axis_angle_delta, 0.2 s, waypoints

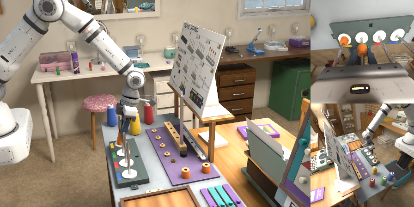R 527 -123 119, -28 2 -96, -5 -100 0, 29. Camera 355 -1150 671, 27 88 -39, 95 -30 -3

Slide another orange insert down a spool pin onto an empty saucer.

position: 0.1 0.0 -2.5; rotation: 0.04 1.00 0.00 7.1; gripper: 2.6
